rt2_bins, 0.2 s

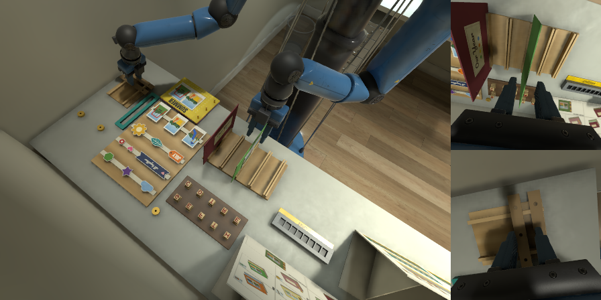R 473 -510 45, 3 -24 -97, -99 -13 0, 33. L 399 55 193, 26 7 -96, -19 98 2, 34. Base. Camera 759 201 788, -38 -26 -89, -69 72 8

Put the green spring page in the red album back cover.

0 138 130 138 128 128 128 174 128 128 128 128 128 128 163 128 128 128
